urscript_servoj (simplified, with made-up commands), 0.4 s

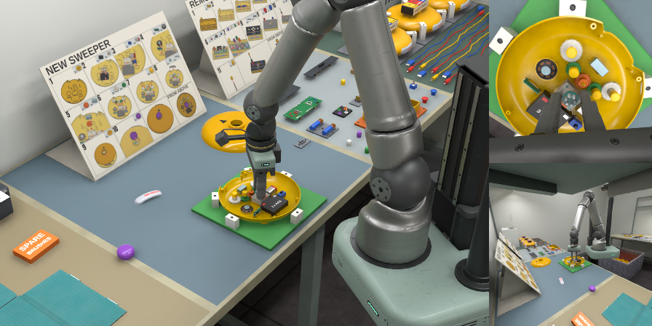R joints 73 19 14 137 -10 25 -39, 208 -299 51, 0 0 -100, -20 -98 0, 25. Torso joints 487. Base. Camera 764 989 1112, -30 -76 -58, -93 37 0
servoj([1.2735, 0.3336, 0.2373, 2.3833, -0.1831, 0.4390, -0.6831])
rq_move(198)
set_torso([0.487])
set_base([0.000, 0.000, 0.0000])

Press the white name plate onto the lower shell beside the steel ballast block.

servoj([1.3108, 0.3217, 0.3381, 2.2759, -0.1804, 0.5634, -0.9282])
rq_move(196)
set_base([0.000, 0.000, 0.0002])
